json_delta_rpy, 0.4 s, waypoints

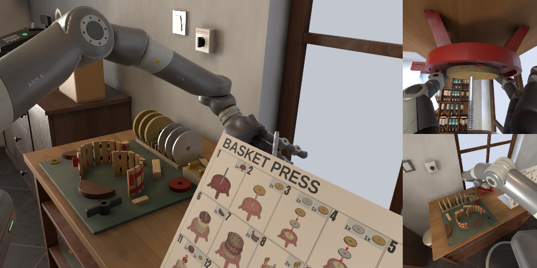R 727 214 880, 33 -70 -64, 90 43 0, 105, tips 0 -60 176, 30 126 156, 0 68 178, -30 126 156. Base. Camera 345 -508 1316, 25 89 -38, 97 -26 3

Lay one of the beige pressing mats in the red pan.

{"arm": {"position": {"x": -0.3, "y": -0.1, "z": -2.1}, "rotation": {"roll": 0.2, "pitch": 0.0, "yaw": 0.0}, "grip": 0.60, "thumb": {"thumb_x": 0.0, "thumb_y": -5.7, "thumb_z": -0.5}, "index": {"index_x": 0.0, "index_y": -0.1, "index_z": 0.1}, "middle": {"middle_x": 0.0, "middle_y": -20.9, "middle_z": 1.1}, "ring": {"ring_x": 0.0, "ring_y": -0.1, "ring_z": 0.1}}}
